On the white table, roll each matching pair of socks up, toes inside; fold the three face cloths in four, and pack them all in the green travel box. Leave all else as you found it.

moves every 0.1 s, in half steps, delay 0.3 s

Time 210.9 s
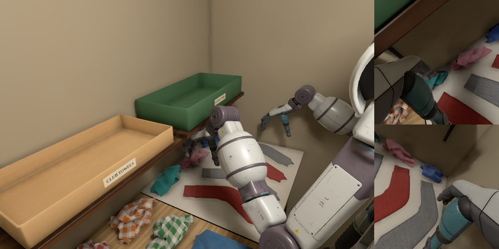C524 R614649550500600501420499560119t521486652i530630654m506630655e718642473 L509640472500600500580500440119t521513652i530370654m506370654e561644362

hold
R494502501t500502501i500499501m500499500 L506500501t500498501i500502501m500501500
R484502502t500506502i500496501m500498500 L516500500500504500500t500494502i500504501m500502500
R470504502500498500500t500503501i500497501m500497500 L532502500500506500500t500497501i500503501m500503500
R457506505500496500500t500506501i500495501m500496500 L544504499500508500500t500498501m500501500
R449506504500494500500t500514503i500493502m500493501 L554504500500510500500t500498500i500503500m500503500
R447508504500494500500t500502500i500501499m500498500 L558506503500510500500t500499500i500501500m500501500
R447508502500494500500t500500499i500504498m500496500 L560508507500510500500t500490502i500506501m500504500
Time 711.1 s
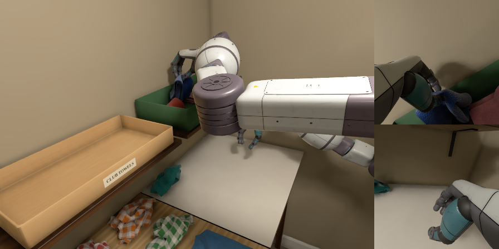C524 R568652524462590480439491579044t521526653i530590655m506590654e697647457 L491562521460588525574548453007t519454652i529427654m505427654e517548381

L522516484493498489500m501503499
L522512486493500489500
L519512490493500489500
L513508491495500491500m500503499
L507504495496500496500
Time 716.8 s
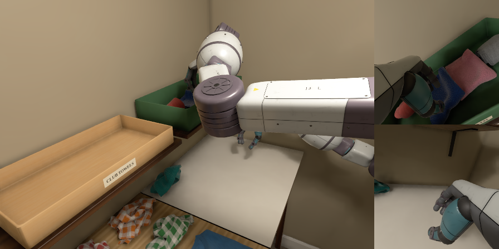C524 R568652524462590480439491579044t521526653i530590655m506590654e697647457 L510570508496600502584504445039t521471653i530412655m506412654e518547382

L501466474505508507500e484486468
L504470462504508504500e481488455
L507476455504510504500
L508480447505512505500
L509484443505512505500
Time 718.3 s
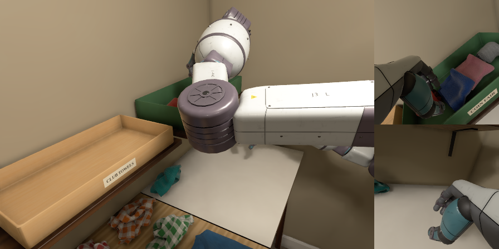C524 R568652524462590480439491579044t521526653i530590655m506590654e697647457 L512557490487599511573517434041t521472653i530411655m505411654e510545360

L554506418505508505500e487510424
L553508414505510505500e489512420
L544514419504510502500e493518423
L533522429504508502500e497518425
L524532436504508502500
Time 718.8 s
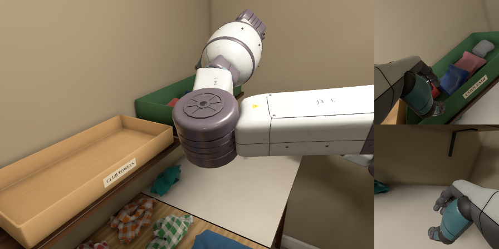C524 R569652523462590480439491579044t521526653i530590655m506590654e697647457 L523558475483597516568523431041t521472653i530411655m505411654e508548346

L517556440504508502500
L513574441504508502500
L511592445504508504500
L506600448505508505500e519548412
L501608454506508503500e523546410
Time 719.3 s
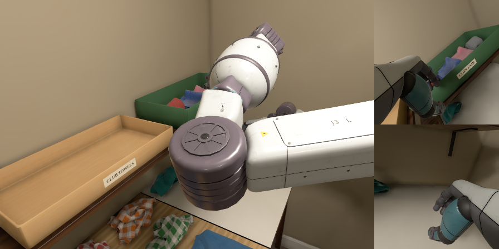C524 R569652524462590480439491579044t521526653i530590655m506590654e697647457 L528569459481596521562528427041t521472653i530411655m505411654e508556326

L495606459506506503500e526544414
L490602465505506505500e529544425
L483598470505506505500e530538431
L479600475506506503500e530536437
L474600481508506503500e529534443
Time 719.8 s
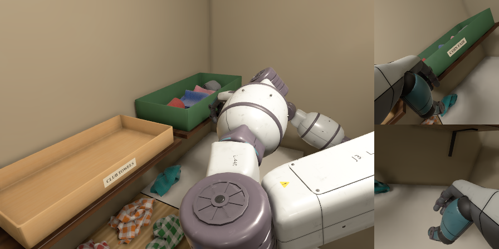C524 R568652524462590480439491579044t521526653i530590655m506590654e697647457 L528594448479594527556534425041t521472653i530411655m506411654e514567305

L470602484507506505500e528534451
L467600486507506505500e529534457
L467596490507504505500e528534467
L466594494507504505500e525536477
L468588500507502505500e522538486
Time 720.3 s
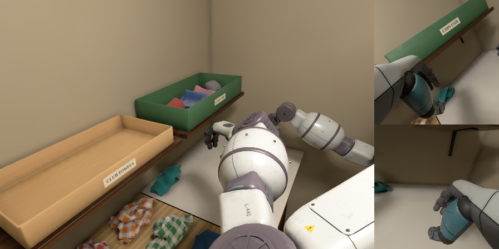C524 R568652524462590480439491579044t521526653i530590655m506590654e697647457 L521619443477592533551540424041t521472653i530411655m506411654e521576292

L467580506507502505500e519540496
L464570514507502505500e517538506
L457572521507502505500e514542514
L448566530507500505500e513544524
L439566535507500505500e512546532
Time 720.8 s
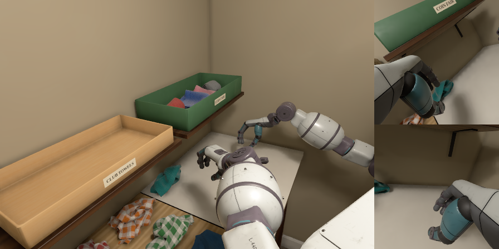C524 R568652524462590480439491579044t521526653i530590655m506590654e697647457 L513640444474589539547547425041t521472653i530411655m506411654e526585289

L431560542507500505500e511546542
L426558548507500505500e510546550
L421554555507498505500e511548560
L421548557507498505500e512548566
L430538550507498505500e513540560
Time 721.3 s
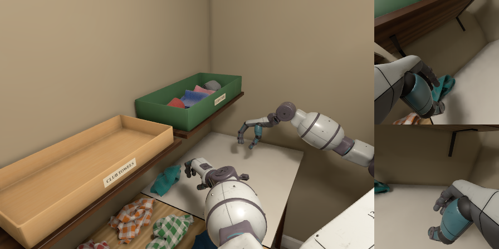C524 R568652524462590480439491579044t521526653i530590655m506590654e697647457 L497656453471585544545553428041t521472653i530411655m506411654e528596298

L447526538e511530546
L471510521e507518527
Le503510510
hold
L500498500
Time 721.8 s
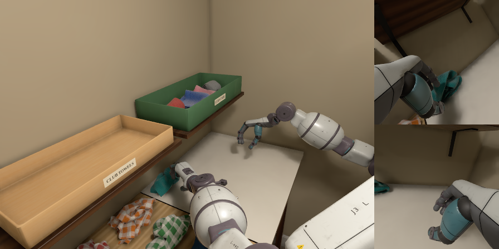C524 R568652524462590480439491579044t521526653i530590655m506590654e697647457 L482665464469582548544557431041t521472653i530411655m506411654e531604311

hold
hold
L497502506502494500500t501501500i500499500m500499500
L497502512502488500500
L498504518500480500500t500503500i500498500m500498500
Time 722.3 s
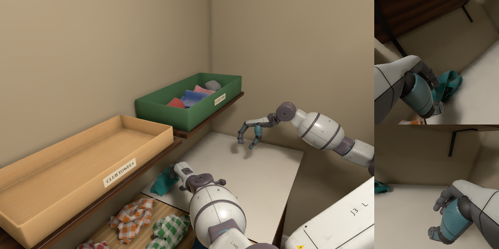C524 R568652524462590480439491579044t521526653i530590655m506590654e697647457 L482665464468582548544557431041t521472653i530411655m506411654e531605311

L493506521500474500500t500502500i500499500m500499500e516526538
L493510525502470500500t500503500i500497500m500497500e521532545
L491510525502470502500t500501500i500499500m500499500e524536549
L489510525502472502500t500503500i500497500m500497500
L485510522502472502500t500501500i500499500m500499500
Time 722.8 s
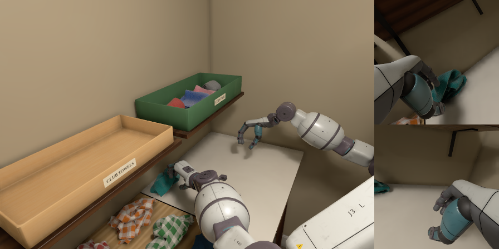C524 R568652524462590480439491579044t521526653i530590655m506590654e697647457 L480666468461582543556558440045t521475653i530409655m505409654e534611318

L483510522502470504500t500503500i500497500m500497500
L484516520502468504500t500501500i500499500m500499500
L481516522502466504500t500504500i500497500m500497500e530530570
L481514522501468506500t500501500i500499500m500499500e528524574
L479512522501474506500t500503500i500497500m500497500e522514567
